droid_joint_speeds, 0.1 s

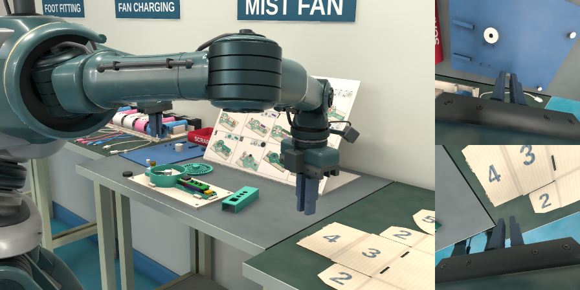R joints 106 64 -118 104 -86 76 -144, 439 -339 98, 0 0 -100, 3 -100 0, 10. L joints 101 69 -118 87 -85 72 -58, 458 449 63, 1 0 -100, -97 -26 -1, 10. Torso joints 370. Base. Camera -109 -980 452, 47 84 -27, 87 -49 0

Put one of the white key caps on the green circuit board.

[-0.07, -0.01, -0.03, -0.01, -0.05, -0.09, 0.00, 0.91, -0.01, -0.13, 0.09, 0.59, -0.15, 0.03, 0.74, 0.94, 0.037, 0.000, 0.000, 0.00]
